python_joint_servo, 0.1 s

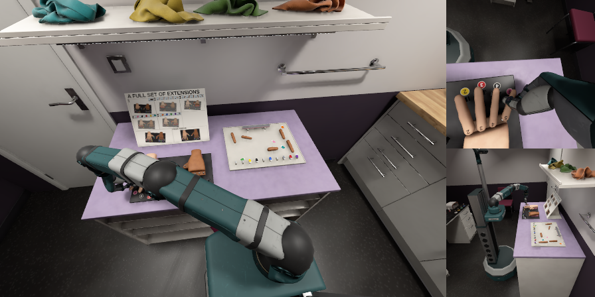R joints -57 72 39 69 -71, 438 534 64, 37 -47 -80, -50 62 -60, 0, tips 43 40 121, 20 48 122, 6 40 64. Torso joints 656. Base. Head -9 52. Camera 15 162 781, 61 -9 -78, -15 -99 0
arm.servo_j([-0.996, 1.249, 0.687, 1.206, -1.248])
arm.gripper.move(0.000)
arm.move_thumb(0.043, 0.040, 0.121)
arm.move_index(0.020, 0.048, 0.122)
arm.move_middle(0.006, 0.040, 0.064)
torso.move(0.656)
base.move(0.000, 0.000, 0.000)
head.move(-0.151, 0.902)

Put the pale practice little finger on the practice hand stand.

arm.servo_j([-0.987, 1.277, 0.646, 1.227, -1.264])
arm.move_thumb(0.039, 0.042, 0.122)
arm.move_index(0.020, 0.046, 0.121)
head.move(-0.148, 0.901)
